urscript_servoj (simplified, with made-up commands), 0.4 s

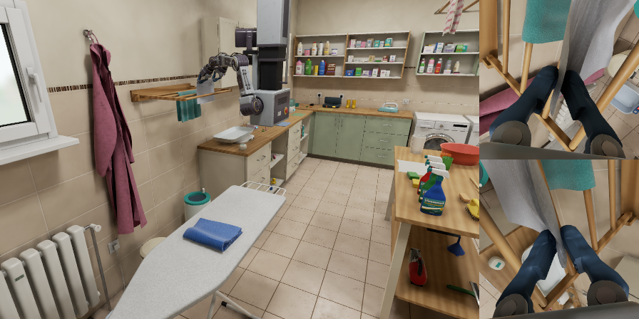R joints 166 -4 29 80 28 -41 -92, 501 -91 1518, 70 2 -71, 71 2 70, 3. L joints 167 -5 30 80 33 -41 -90, 494 92 1518, 70 3 -71, -71 -3 -70, 3. Torso joints 718. Base. Camera -713 1664 1664, 46 -81 -35, -87 -49 -1
right: servoj([2.9002, -0.0615, 0.4974, 1.3943, 0.4887, -0.7081, -1.6029])
right: rq_move(245)
left: servoj([2.9120, -0.0795, 0.5276, 1.4018, 0.5731, -0.7087, -1.5743])
left: rq_move(245)
set_torso([0.718])
set_base([0.000, 0.000, 0.0000])

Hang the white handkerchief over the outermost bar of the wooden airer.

right: servoj([2.9790, 0.1513, 0.7524, 1.9429, 0.7121, -0.2004, -1.4794])
right: rq_move(234)
left: servoj([2.9774, 0.1162, 0.8001, 1.9345, 0.7936, -0.2248, -1.4010])
left: rq_move(235)
set_base([0.000, 0.000, -0.0005])
